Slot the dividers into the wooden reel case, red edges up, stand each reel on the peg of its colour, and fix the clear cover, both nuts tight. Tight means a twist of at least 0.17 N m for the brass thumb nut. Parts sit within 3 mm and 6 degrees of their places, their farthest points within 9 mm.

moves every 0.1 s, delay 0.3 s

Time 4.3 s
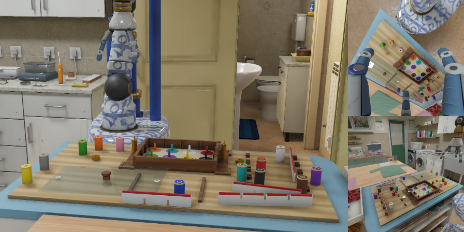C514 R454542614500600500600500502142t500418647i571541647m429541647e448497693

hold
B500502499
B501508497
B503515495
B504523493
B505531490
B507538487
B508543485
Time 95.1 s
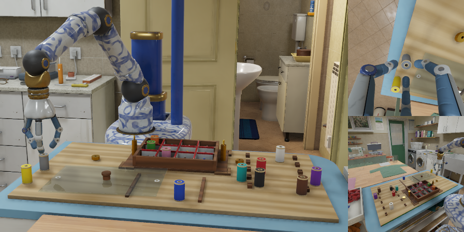C514 R397604558500600500593500462041t500472646i525514646m475514646e431514626

R500505500t500511500i491495500m510494500
Rt500510500i491495500m509495500
R500501500t500504499i495497498m506497498
Rt500508496i488493494m511493494
Rt500514492i482490489m518489488
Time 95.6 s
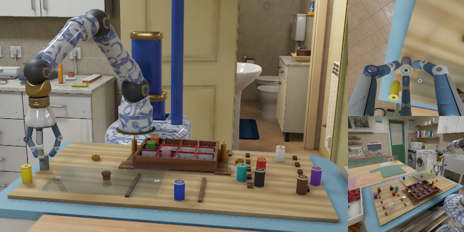C514 R397609558500600500593500462030t500478646i521512646m480511647e431515625

Rt500515492i481490489m519489488
Rt500514493i482490490m518490489
R500498500
R501493501
R504485501
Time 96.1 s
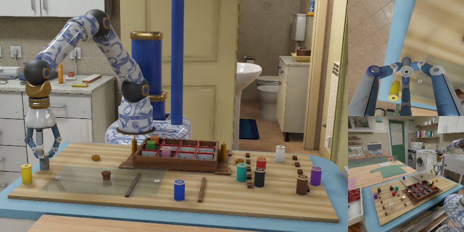C514 R397609558500600500593500462021t500482645i517509645m484509646e431515624

R514475502
R526468503
R540471506
R550478508
R555486508
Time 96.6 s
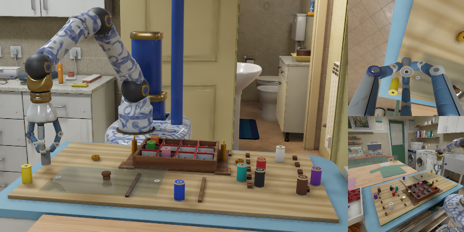C514 R401602558500600500593500462021t500482645i517509645m484509646e435511628

R556491508
R556495508
R557498509
R557500509
R557501508
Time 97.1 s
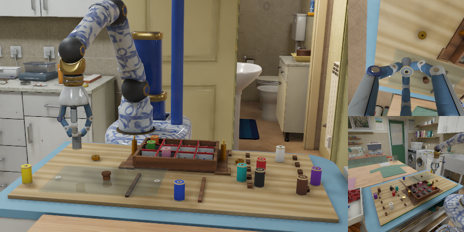C514 R428593562499600500593500462021t500482645i517509645m484509646e447503637

R557502508i481492490
R555504508
R551507508
R545510507
R532511505
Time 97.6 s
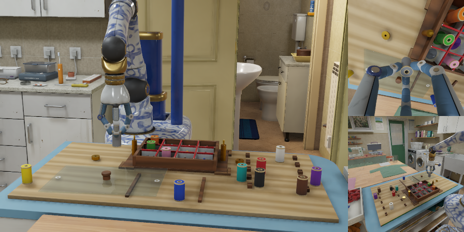C514 R455593566499600500593500462021t500482645i517509645m484509646e454501641

R519511503
R509508502
R503505500
R500502500
hold
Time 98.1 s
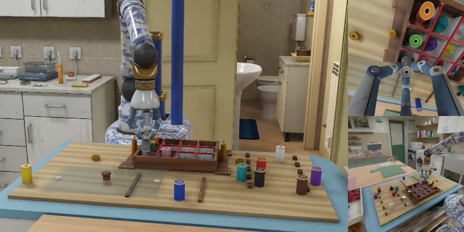C514 R475598568499600500593500462021t500482645i517510645m483509646e459501640

hold
hold
hold
R499502501499500500500
R498505502498500499500i482490490
R498507501498500499500
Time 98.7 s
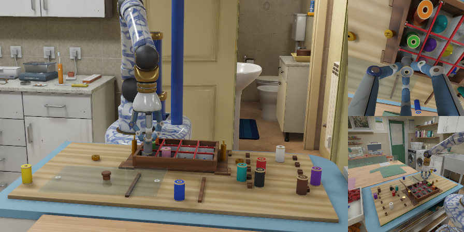C514 R476600569500600500593500462021t500482645i517510645m483509646e459501640

R499509501
R500513500499500500500
R500515500
R500512500
R500506500
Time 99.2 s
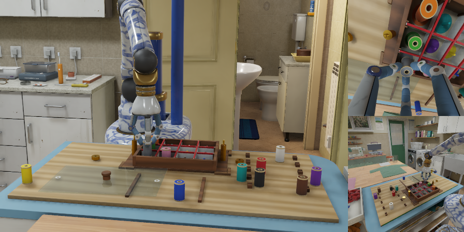C514 R475604569501600497593498463021t500482645i517510645m484509646e459501640

hold
hold
R500501500t500510495i486493493m514492492
Rt500503499i495498498m505497498
Rt500499500i501500500m499500500
Rt500499500i501501500m499501500
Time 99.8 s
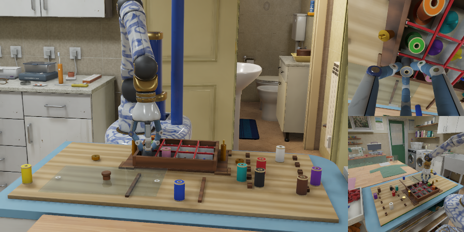C514 R475607569501600497593498462021t500482645i517510645m484509646e458502638

Rt500498500i502501500m499501500
R500499500t500498500i502501500m499501500
R500494500t500497500i503501500m498501500
R500486500i502501500
R505478501t500498500m498501500
R512473501t500496500i502501500m497502500
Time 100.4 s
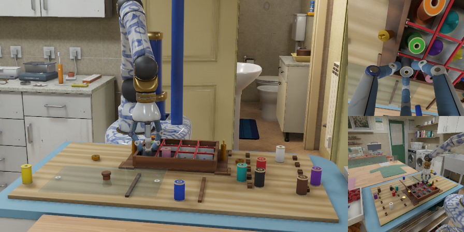C514 R475608569501600497593498462027t500479646i519511646m481511646e459502638

R528477502t500495501i503503501m496503501
R543484503501500500500t500495501i503502501
R552493503i503502501
R555498504
R556500504
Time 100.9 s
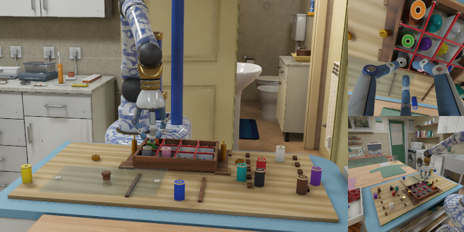C514 R483596570501600497593498462037t500473646i523513646m477513647e461501642

R556500504m499500500
R556500504501500500500
R556500504
R556500504
R556500504
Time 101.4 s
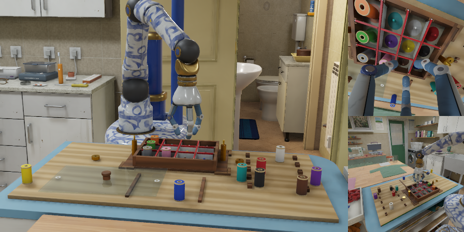C514 R509595571500600498593499462041t500471647i525514647m476514647e468503636

R556501504
R556501504
R555502504500500499500
R555503504501500499500
R555504504
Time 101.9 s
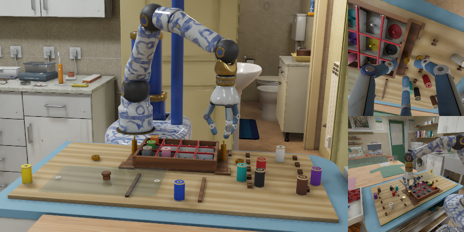C514 R542595573500600499593500462041t500471647i525514647m475514647e485513625

R555505504
R550508504
R543510502500500500500
R530510501
R519510501
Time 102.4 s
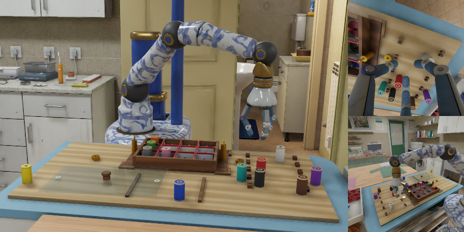C514 R571597575500600500593500462041t500471647i525514647m475514647e505530620

R508507500
R503504500
hold
hold
hold
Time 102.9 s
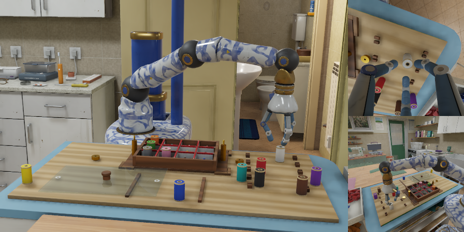C514 R582602576499600500593501462041t500471647i525514647m475514647e514540619

hold
hold
R500505500
R501511500
R501515500
R501515500t500504500i497499500m504498500
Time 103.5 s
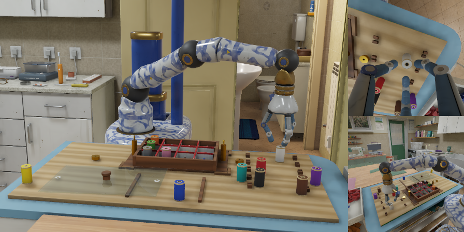C514 R582602576500600500593500462041t500471647i525514647m475514647e514540619

R500510500t500509500i493496500m508495500
R500506500t500508500i494497500m506497500
Rt500506498i493496498m508496497
Rt500502500i498499500m503499500
Rt500504500i498499500m504498500
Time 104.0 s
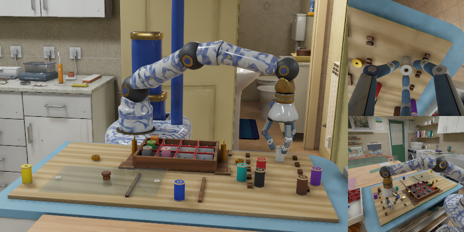C514 R583609576500600500593501462029t500478647i520512647m480511647e514541619

Rt500506498i493496497m507496497
Rt500512494i485491492m515491491
Rt500516492i479488488m520488487
R500499501i480489489
R499493501m518489489
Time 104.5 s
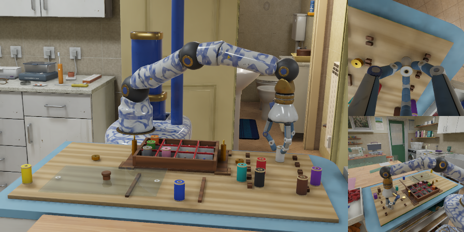C514 R583609576500600500593500462024t500481647i518511646m483510647e514541619

R497485501
R487475502
R476469505
R462471509
R453477511
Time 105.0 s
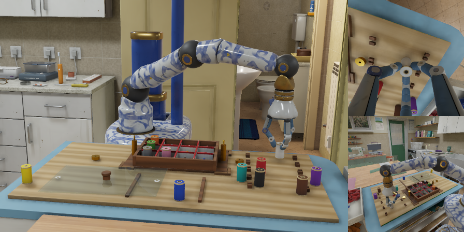C514 R581604576500600500593500462022t500482646i517510646m484509646e512537619

R448484512
R446490513
R445495513
R445497512
R445499512
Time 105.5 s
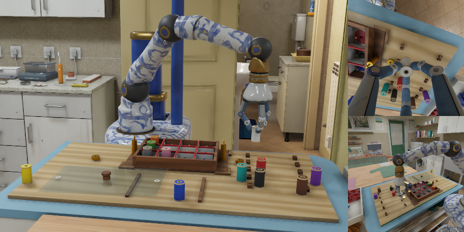C514 R560594581500600500593500462022t500482646i517510646m484509646e496519624

R444500512500500501500
R444501513
R446502512
R451506511
R458510509
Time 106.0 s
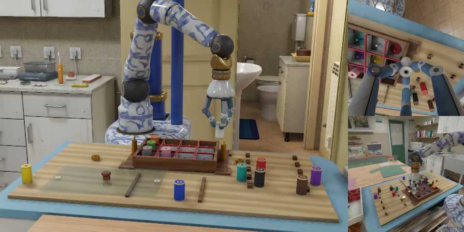C514 R531593588500600499593499462022t500482646i517510646m484509646e476504638

R471513506
R484513503
R494510501
R498506500
hold
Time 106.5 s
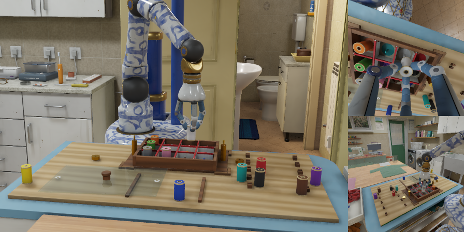C514 R510598593500600499593500462022t500482646i517510646m484509646e467498651

hold
hold
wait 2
R500503501
R501506502
R501508501
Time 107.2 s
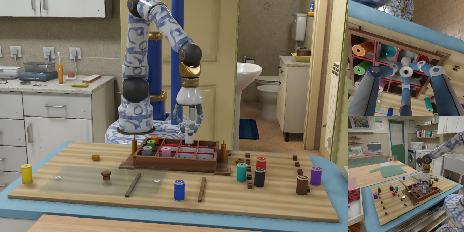C514 R510600593500600500593500462022t500482646i517510646m484509646e467499650

R500510500
R500513500
R500514500
R500510500
R500505500
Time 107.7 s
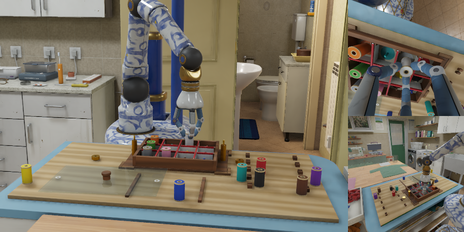C514 R510604593500600500593500462022t500482646i517510646m484509646e468499649

hold
hold
R499500500
hold
R500500500t500511495i486492493m514491493
Rt500504498i495497498m505497498
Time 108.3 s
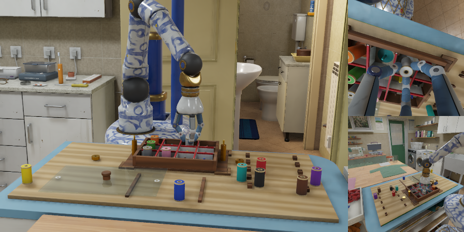C514 R510608593500600500593500462022t500482646i517510646m484509646e468500646

R500501500t500499500i501500500m499500500
Rt500499500i501501500m499501500
Rt500498500i501501500m499501500
Rt500498500i502501500m498501500
R500499500t500496500i503502500m497502500
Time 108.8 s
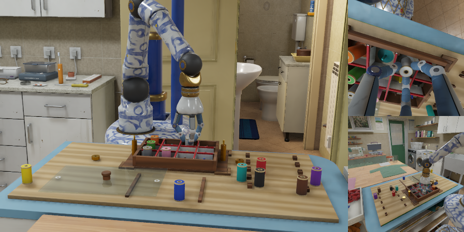C514 R510608593500600500593500462024t500481646i518510646m483510646e468500646

R500493500t500497500
R499486499t500497500i501501500m497501500
R494480497t500498500i501500500m498501500
R487478493t500497500i502501500m497502500
R473482486t500496500i503502500m497502500
R460487480m497502500
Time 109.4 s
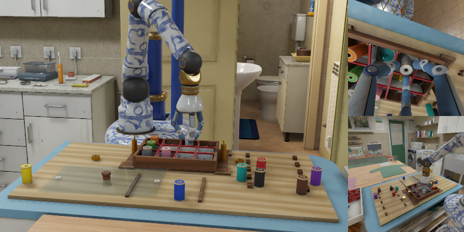C514 R510605593500600500593500462033t500476646i522513646m479512646e468499648

R452493476
R450497475
R450500474
R451500474
R450500475
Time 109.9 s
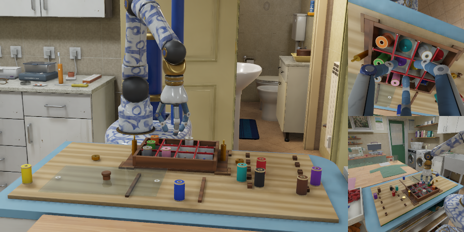C514 R494597585500600500593500462041t500471646i524514646m475514647e464498651

R450500475
R450500475
R451500474
R450500475
R450501475
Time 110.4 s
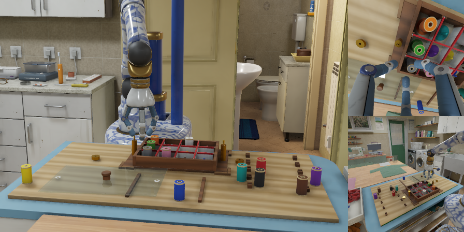C514 R465597571500600500593500462041t500471646i525515646m475515647e457500643

R450501475499500500500
R451501474
R450501474
R451501475
R451501475
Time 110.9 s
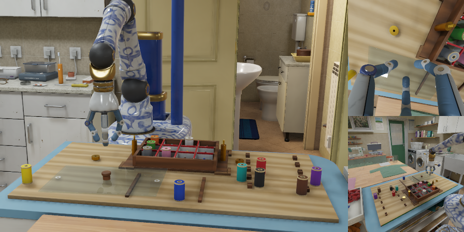C514 R439597558500600500593500462041t500471646i525515646m475515647e449506631

R450502475
R450503474
R451504475
R455506477
R461507480
